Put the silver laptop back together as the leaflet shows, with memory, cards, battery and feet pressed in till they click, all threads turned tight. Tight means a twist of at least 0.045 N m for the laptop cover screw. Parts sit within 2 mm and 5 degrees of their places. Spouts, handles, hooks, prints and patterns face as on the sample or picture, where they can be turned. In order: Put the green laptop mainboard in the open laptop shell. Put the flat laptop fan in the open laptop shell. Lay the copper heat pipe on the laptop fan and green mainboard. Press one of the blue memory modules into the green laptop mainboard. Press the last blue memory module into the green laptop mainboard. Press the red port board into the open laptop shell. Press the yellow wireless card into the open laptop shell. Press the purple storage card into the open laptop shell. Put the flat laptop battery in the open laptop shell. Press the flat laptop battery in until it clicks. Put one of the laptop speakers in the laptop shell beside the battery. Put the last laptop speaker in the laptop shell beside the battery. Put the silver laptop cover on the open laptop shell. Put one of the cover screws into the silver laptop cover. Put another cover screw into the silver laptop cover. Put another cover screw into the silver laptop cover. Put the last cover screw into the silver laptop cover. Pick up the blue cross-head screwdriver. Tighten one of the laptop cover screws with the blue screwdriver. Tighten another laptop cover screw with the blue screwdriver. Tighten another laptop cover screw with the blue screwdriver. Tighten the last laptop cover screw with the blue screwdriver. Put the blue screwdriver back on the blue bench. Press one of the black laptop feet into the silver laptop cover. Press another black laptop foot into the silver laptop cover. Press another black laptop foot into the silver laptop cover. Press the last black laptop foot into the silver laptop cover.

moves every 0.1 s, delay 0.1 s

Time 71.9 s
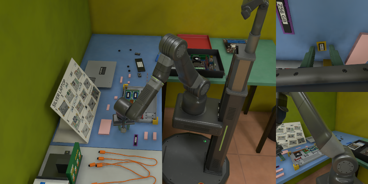C540 R481787510497596527401500489034e540666525

hold
hold
hold
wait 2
R500492501
R501483502
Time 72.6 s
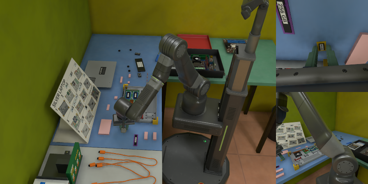C540 R481787510497596527401500489020e540666525

R507473512500501500500
R514471523500503500500
R521480535500504500500
R525492542500505500500
R527498545500505500500
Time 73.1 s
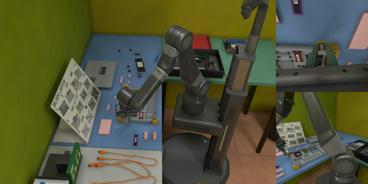C540 R486776518498596527400500493020e549659534

R527499545500505500500
R527500545501505500500
R526500545501505500500
R524502541500505500500
R521504535500504500500
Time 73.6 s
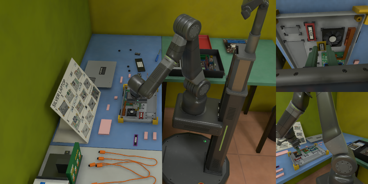C540 R500776542500596527400500502020e559652547

R514508523
R506510510
R502507503
hold
hold
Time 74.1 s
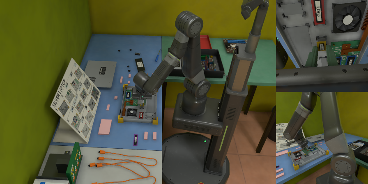C540 R507780553502596527400500506020e560651551

R500500500
R500500500
hold
hold
R500504500
R500508500
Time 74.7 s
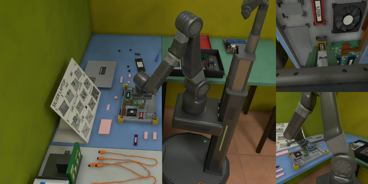C540 R506780552501596527400500506020e560651551

R500507500
R500505500
R500504501
R500504501
R500504501
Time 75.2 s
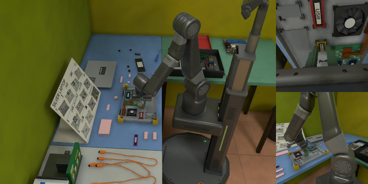C540 R506783552502596527400500506020e557652549

R501506501
R500507500
R500509500
hold
hold
R500504501
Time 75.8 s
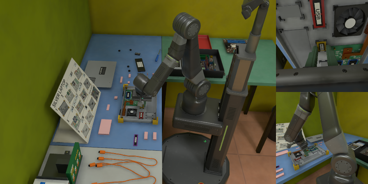C540 R506783552501596528400500506020e557652549

R500501501500500500510
R500500501500500500506
hold
hold
R501499500
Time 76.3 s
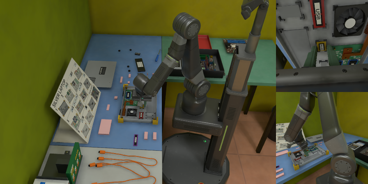C540 R506783552502596528400500506030e557652549

R501499500
hold
hold
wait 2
R500491500
R500483497499500500500
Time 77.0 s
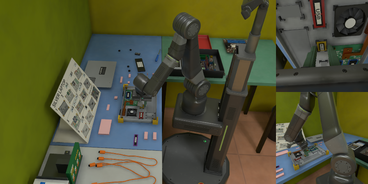C540 R506783552502596528400500506026e557652549

R498482483497500500500
R496486466496500500508
R494492454495500500500
R493497450493500500500
R493500449493501500500
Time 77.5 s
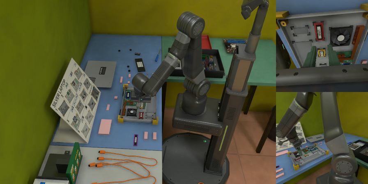C540 R504776537501598521400500506026e562651549

R493500448493501500500
R493500448493500500500
R493499448492500501500
R493500448492500501500
R494500450493500500500
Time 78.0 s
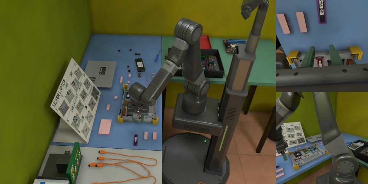C540 R500776509500600509400500506034e558654539

R494504455494500500500
R495509464494500500500
R497513478
R499512492
R500507499499501501500
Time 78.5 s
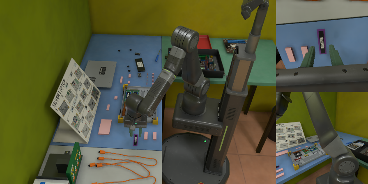C540 R498780490501600501400501506034e554658529

hold
R501500501
hold
hold
hold
R500507501
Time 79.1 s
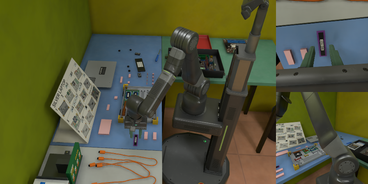C540 R498781490500600500400500507034e553659528

R500514501500499500500
R500516501
R501512501
R501507501
hold
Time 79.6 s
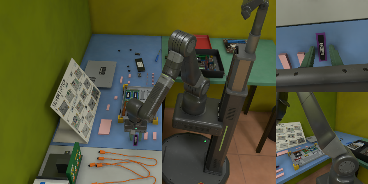C540 R498788490500600500400500506034e550661525

hold
R500500501500500500466
hold
hold
hold
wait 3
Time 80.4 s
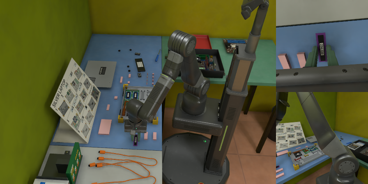C540 R498788490500600500400500506020e550661525

hold
R500491500
R501481503
R502472515
R504470529
R505479542
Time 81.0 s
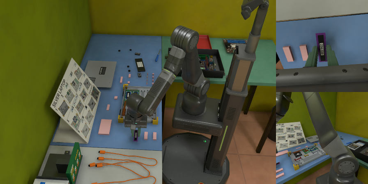C540 R498780494500600500400500506020e553658530

R507491551
R507499554
R507500555
R506500554
R506499555
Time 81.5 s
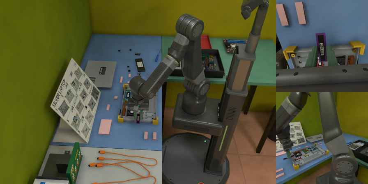C540 R501776521500600499400500506020e560652545

R507500555
R507500555
R507500554
R506499554
R506500555
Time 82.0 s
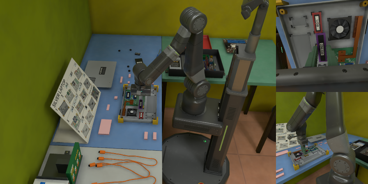C540 R505776550500600499400500506020e566649557

R506500554
R506503550
R505506543
R503510528
R501512513
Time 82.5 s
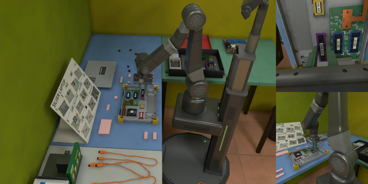C540 R508778575500600499400500506020e567648564

R500508504
hold
hold
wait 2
R500504499
R500508499
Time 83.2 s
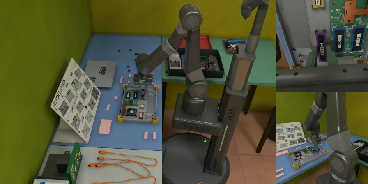C540 R508781577500600500400500506020e564649565

R500508500
R500505500
R501504500
R501504500
R500504500
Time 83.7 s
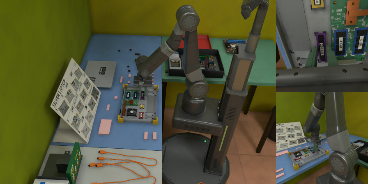C540 R508784577500600500400500506020e560650564

R500506500
R500507500
R500509500
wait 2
R500505500
R500501500499500500510
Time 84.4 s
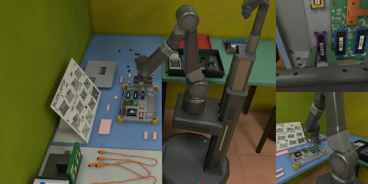C540 R508784577500600500400500506020e559650564

R500500500499500500505
R500500500500500500500
hold
R502500500500500500497
hold
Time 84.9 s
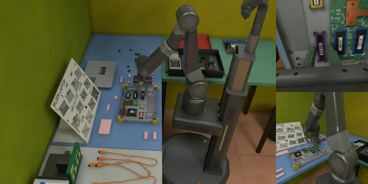C540 R508784577500600500400500506028e560650564

R500500500
hold
hold
R501491500
R501483504
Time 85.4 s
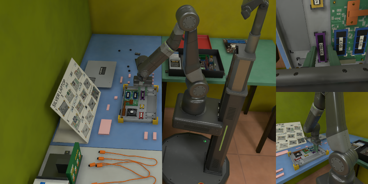C540 R508784577500600500400500506027e560650564

R500481518500499500500
R498484534500498500539
R498490545500497500500
R498496550500496500500
R498500553500496499500
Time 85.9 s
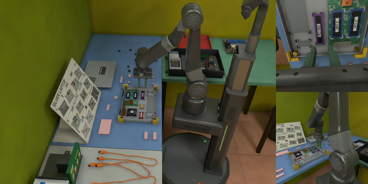C540 R507776589499600499400499503027e566649568

R497501553501496500500
R498501553501496500500
R498500553501497500500
R498500553501497500500
R498500553501496500500
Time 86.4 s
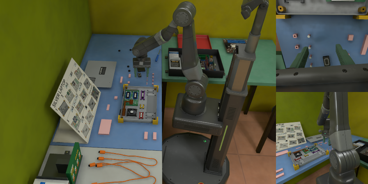C540 R506776617500600499400500496066e558651578

R498500553501496500500
R498500553501496500500
R498500552501497499500
R498501551501497500500
R499502546500497500500
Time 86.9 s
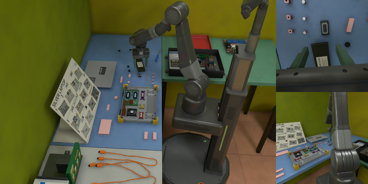C540 R505776645500600499401500490066e550656593

R499504540500497500500
R499508525501498500500
R500511510
R501507501
hold
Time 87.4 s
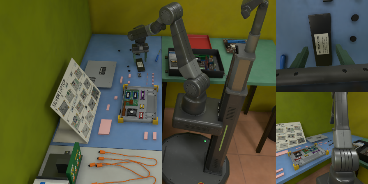C540 R504780663500600499401500485066e545662604

hold
hold
R500499499
R500503499
R500510499
R500513499
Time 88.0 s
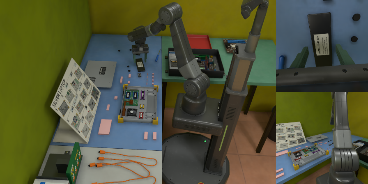C540 R504782663500600500401500485066e544663605

R500513499
R501509499
R501504499
hold
hold
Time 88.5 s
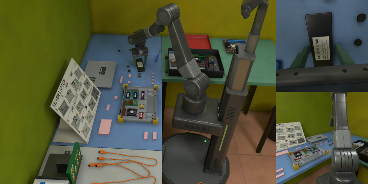C540 R504787663500600500401500485066e542665607

R500499499500500500460
R501499499500500500460
R501499499500500500460
R501499499501500501460
R500499499501500501490
R500499499500500500490
R500499499500500500490
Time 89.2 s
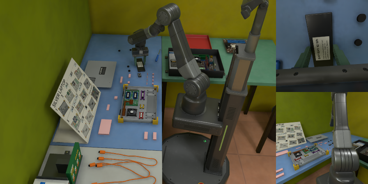C540 R504787663500600500401500485052e542665607

hold
R501499499
hold
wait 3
R500490499
R501480497501498500500
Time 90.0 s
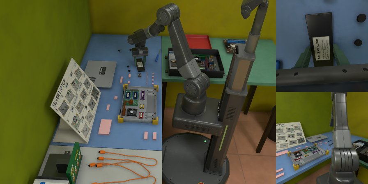C540 R504787663500600500401500485052e542665607

R503473486500489500500
R505472472500478500500
R506481458500468501500
R508492449500461500500
R509498446500458500500
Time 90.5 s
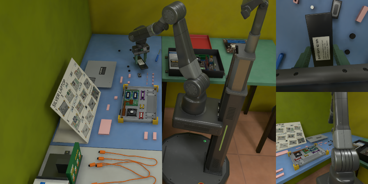C540 R505776652500600500410500457052e549658596

R509498445500457500500
R509498445500457500500
R509499446500457500500
R509499446499458500500
R509499446499458500500
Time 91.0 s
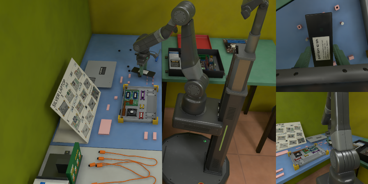C540 R510776624500600501468501405052e559651580

R508498446500457500500
R508498446500457500500
R508499446499457500500
R509499446499457499500
R509499446500458500500
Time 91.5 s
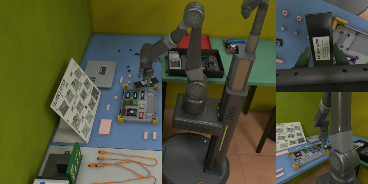C540 R514776595500600500545500411052e570648569

R508499446500458500500
R508499447499458500500
R507498450499460500500
R506499457499466500500
R504501466499473500500
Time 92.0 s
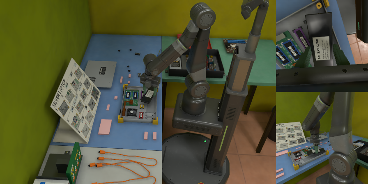C540 R519776567500600501595500468052e578647564

R502507480499484500500
R501510492
R500507498500499500500
hold
hold
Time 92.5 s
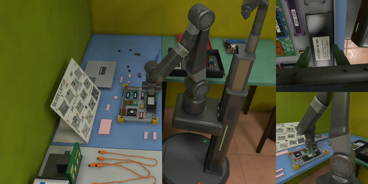C540 R520779557500600500600500494052e576647562

hold
R499501501500501494500
R498504501499501490500
R498505501499501492500
R500504501500500497500
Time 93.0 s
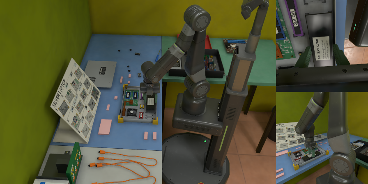C540 R519781557509600499599491493052e571648561

R501502501
R501502500500500500510
R500501500500500500504
hold
hold
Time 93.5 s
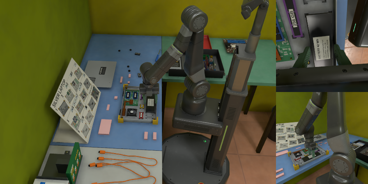C540 R519782557510600499599490494062e567648560

hold
hold
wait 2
R501497500500500505500
R501496500500500510469
R502497501500500508500
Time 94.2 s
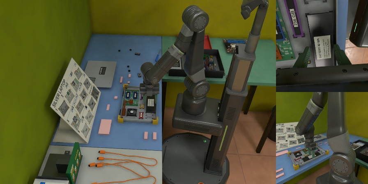C540 R519782557505600500600495493056e569648560

hold
hold
R500499500
hold
hold
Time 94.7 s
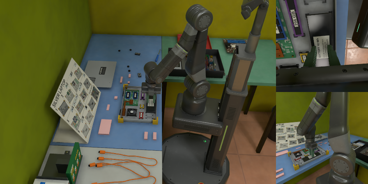C540 R520781557500600500600500493025e573647561

R500500500
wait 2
R500501500
R500503500
R500504501
R500503501
R500503500
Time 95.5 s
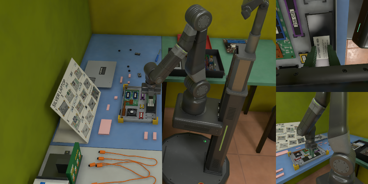C540 R519782557500600500600500493025e572648561

R501505500
R501506500
R501508500
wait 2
R501503500
R501498500500500500505
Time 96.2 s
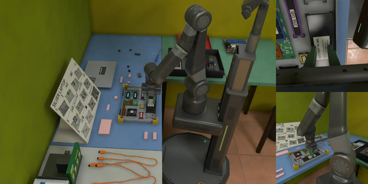C540 R519782557500600500600500493025e572648561

R501492500
R500487500
R500491500
hold
hold
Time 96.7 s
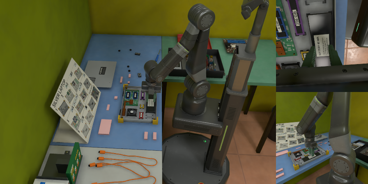C540 R520779557500600500600500493030e576647562

hold
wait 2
R499494505500502500500
R498490513500505500503
R496492529500510500500
R494497544500515500500
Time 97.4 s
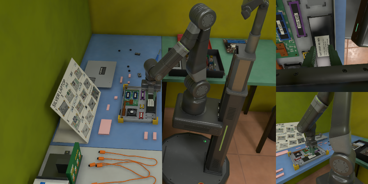C540 R519777560500600500599500490030e578647563

R492500552500519500500
R492500555500520500500
R492500556501520500500
R492500556501519500500
R493501556501519499500
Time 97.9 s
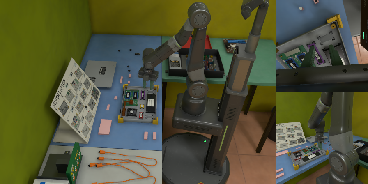C540 R515776586500600499591500459033e573647567

R493501556501520499500
R492500556501520500500
R492500556501520500500
R492500556501520500500
R492500556501520500500
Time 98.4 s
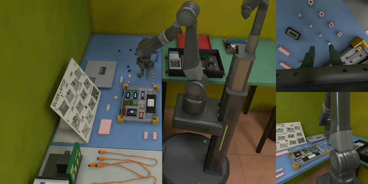C540 R512776615500600499571499429033e561650577

R492500556501520500500
R492500556501520500500
R492500556501520500500
R493500555501519500500
R493500554501519499500
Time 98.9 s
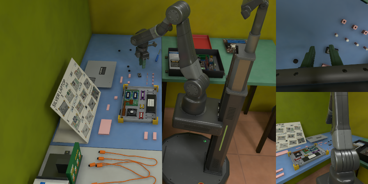C540 R507776645500600499540499408033e551656593

R493500554501520500500
R492500554501520500500
R493499554501519500500
R493499554501519500500
R493500553501519500500
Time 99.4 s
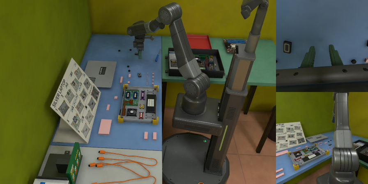C540 R503776675501600499505499400033e544665610

R493503548500518500500
R494506541500515500500
R497510525501509501500
R499511510501504501500
R501507502
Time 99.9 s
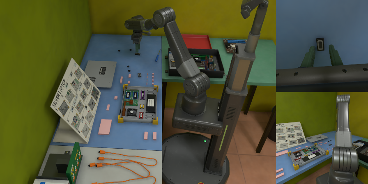C540 R500779698500600499476499403033e538678626

hold
hold
hold
hold
R500499498
R501498497
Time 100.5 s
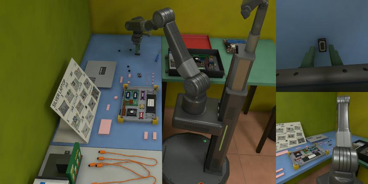C540 R500781699500600500475500403033e538679627

R501498497
hold
hold
R500506500
R499513500
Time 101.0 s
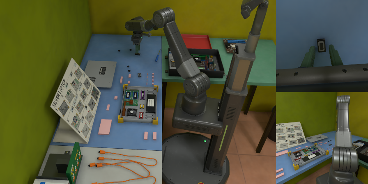C540 R500781699500600500476500403033e538679626

R499515500
R500511499
R501506499
hold
hold
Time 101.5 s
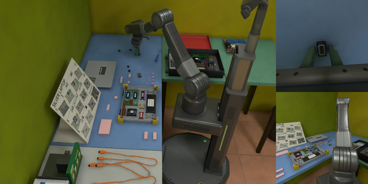C540 R500787699500600500476500403033e536681628

R500499499501500500467
hold
hold
hold
hold
